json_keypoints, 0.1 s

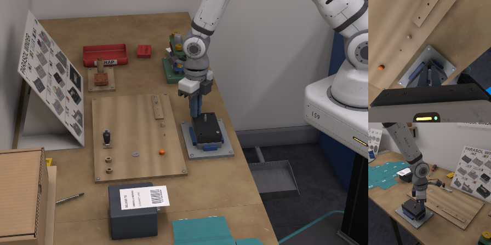R 367 -330 59, 0 0 -100, -96 -29 0, 8. Base. Camera 1316 889 1020, -50 -67 -54, -80 60 0
{"arm": {"points": [367.6, -330.5, 179.3, 380.5, -326.0, 59.3, 353.8, -334.1, 59.3]}, "base": [0.0, 0.0, 0.000]}

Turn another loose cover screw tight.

{"arm": {"points": [367.6, -330.6, 179.2, 379.6, -331.9, 59.1, 355.2, -328.0, 59.2]}, "base": [-0.2, 0.0, 0.000]}
